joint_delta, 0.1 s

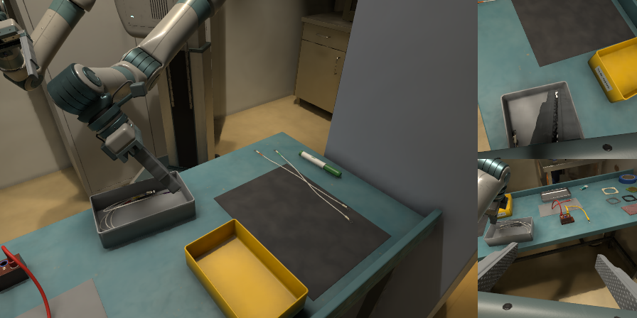R joints 34 27 -17 127 -130 82 21, 645 -126 225, 64 57 -51, 54 -81 -23, 128. L joints 56 -20 29 63 107 102 103, 726 320 77, -9 57 -81, 80 53 28, 3. Torso joints 696. Camera 1178 566 505, -79 -18 -58, -23 97 2

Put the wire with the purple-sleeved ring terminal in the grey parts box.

L491503518466498482607497
